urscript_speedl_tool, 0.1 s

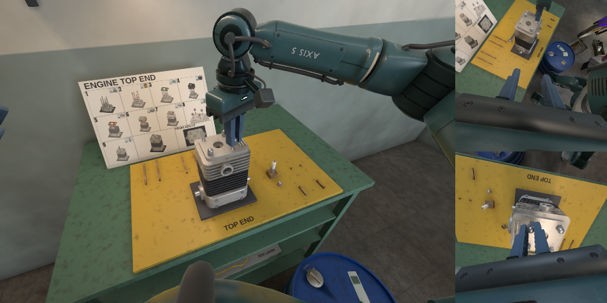R 14 271 355, 1 100 0, -71 1 -70, 12. L -241 106 165, 53 74 40, 60 1 -80, 40. Base. Head -7 41. Camera 513, 0 66 75, 100 0 0

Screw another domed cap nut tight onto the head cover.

speedl(in_tool([-0.007, 0.007, 0.026, -0.03, -0.03, -0.01]), a=5) # right
rq_move(239) # right
speedl(in_tool([0.000, 0.000, 0.000, 0.00, 0.00, 0.00]), a=5) # left
rq_move(163) # left
set_base([0.000, 0.000, 0.00])
set_head([0.00, 0.00])
